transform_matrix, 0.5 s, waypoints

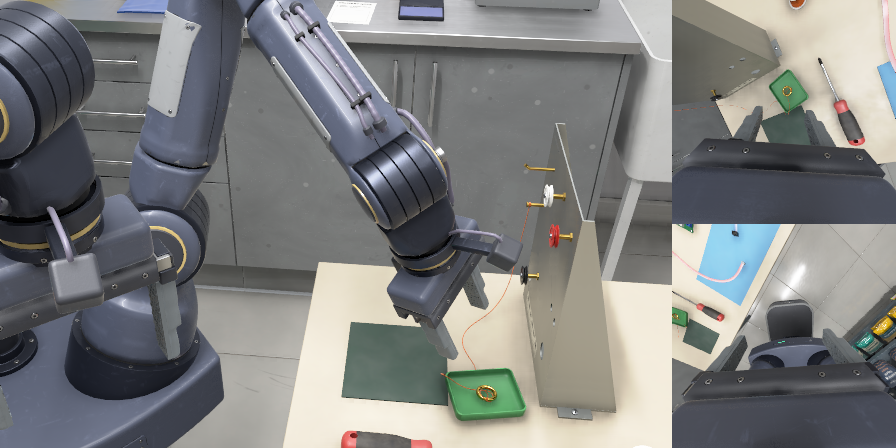R 376 33 318, 0 0 -100, 0 -100 0, 110. L 345 431 139, 8 39 -92, 33 -88 -35, 60. Camera 792 -32 717, -68 45 -58, 55 84 0
right matrix: 1.000 -0.001 -0.002 0.376 -0.001 -1.000 -0.001 0.033 -0.002 0.001 -1.000 0.318; gripper: 0.110
left matrix: 0.940 0.333 0.077 0.345 0.278 -0.877 0.391 0.431 0.198 -0.346 -0.917 0.139; gripper: 0.060

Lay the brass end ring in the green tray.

done
